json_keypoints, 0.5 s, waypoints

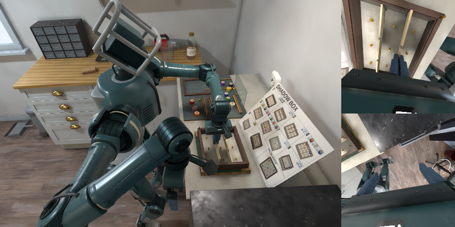R 299 -380 309, 0 1 -100, 0 -100 -1, 110. L 422 -15 87, -1 0 -100, -98 -20 0, 3. Base. Camera 355 -660 834, -16 73 -67, 98 17 -5
{"right": {"points": [298.4, -380.8, 429.4, 298.4, -315.1, 309.8, 298.7, -445.0, 309.0]}, "left": {"points": [422.7, -15.4, 207.1, 410.9, -17.4, 87.2, 433.2, -12.8, 87.1]}, "base": [0.0, 0.0, 0.000]}

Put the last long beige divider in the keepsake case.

{"right": {"points": [298.4, -380.7, 429.4, 298.4, -315.0, 309.8, 298.7, -445.0, 309.0]}, "left": {"points": [423.7, -15.0, 200.9, 413.3, -16.6, 81.0, 432.9, -12.7, 80.9]}, "base": [-0.2, 0.1, 0.000]}
